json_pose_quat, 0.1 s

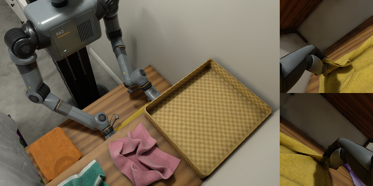R 608 -96 816, 61 0 -80, 80 -1 61, 0, tips 16 45 121, 24 57 125, 6 58 125, -13 51 121. L 535 191 859, 40 4 -92, -91 -10 -40, 0, tips 16 -47 120, 24 -58 125, 6 -57 124, -13 -51 121. Base. Camera 875 -259 2010, -37 33 -87, 64 77 2
{"right": {"position": [0.608, -0.096, 0.816], "rotation": [0.224, 0.672, 0.668, 0.228], "gripper": 0.000, "thumb": [0.016, 0.045, 0.121], "index": [0.024, 0.057, 0.125], "middle": [0.006, 0.058, 0.125], "ring": [-0.013, 0.051, 0.121]}, "left": {"position": [0.535, 0.191, 0.859], "rotation": [0.151, -0.729, 0.654, -0.136], "gripper": 0.000, "thumb": [0.016, -0.047, 0.120], "index": [0.024, -0.058, 0.125], "middle": [0.006, -0.057, 0.124], "ring": [-0.013, -0.051, 0.121]}, "base": [0.000, 0.000, 0.000]}

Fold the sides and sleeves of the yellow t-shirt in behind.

{"right": {"position": [0.611, -0.096, 0.821], "thumb": [0.020, 0.064, 0.111], "index": [0.023, 0.041, 0.118], "middle": [0.006, 0.049, 0.121], "ring": [-0.013, 0.053, 0.121]}, "left": {"rotation": [0.151, -0.730, 0.653, -0.135], "thumb": [0.022, -0.075, 0.104], "index": [0.022, -0.036, 0.114], "middle": [0.006, -0.046, 0.119]}}
